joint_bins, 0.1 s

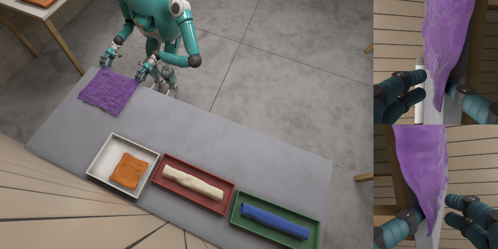R joints 6 5 -14 125 -26 -27 27, 497 -161 10, 99 8 -14, 14 -2 99, 18, tips 0 -18 145, 12 18 146, -12 17 147. L joints 57 51 -80 126 -43 -85 100, 496 125 13, 99 -9 -14, -14 0 -99, 19, tips 0 18 145, 12 -18 147, -12 -19 147. Torso joints 411. Base. Camera 1118 760 1116, -38 -16 -91, -43 90 2

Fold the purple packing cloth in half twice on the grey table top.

127 128 128 128 128 129 128 21 128 128 128 128 127 128 128 128 128 128 128 128 127 128 128 128 22 128 127 128 128 129 128 128 129 128 128 128 128 128
